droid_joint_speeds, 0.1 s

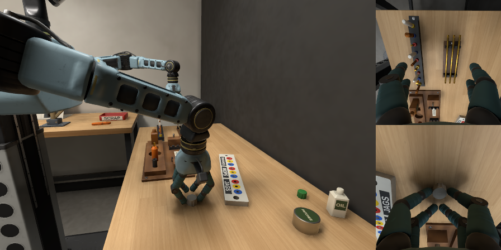R joints 86 59 -107 83 -79 66 17, 506 -332 20, -1 17 -99, -100 -6 0, 26, tips 19 -19 131, 19 24 131, -19 9 131, -19 -9 131. L joints 108 53 -113 88 -79 82 32, 522 303 152, 0 0 -100, 100 0 0, 112, tips 19 66 131, 19 -66 131, -19 -66 131, -19 66 131. Torso joints 673. Base. Camera 429 -747 309, 16 96 -25, 99 -17 -1

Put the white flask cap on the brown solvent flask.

[0.00, 0.00, 0.00, 0.00, 0.00, 0.00, 0.00, 0.78, 0.000, 0.019, -0.005, 0.000, -0.030, -0.005, 0.000, -0.013, -0.010, 0.000, 0.013, -0.009, 0.00, 0.00, 0.00, 0.00, 0.00, 0.00, 0.00, 0.00, 0.000, 0.000, 0.000, 0.000, 0.000, 0.000, 0.000, 0.000, 0.000, 0.000, 0.000, 0.000, 0.000, 0.000, 0.000, 0.00]
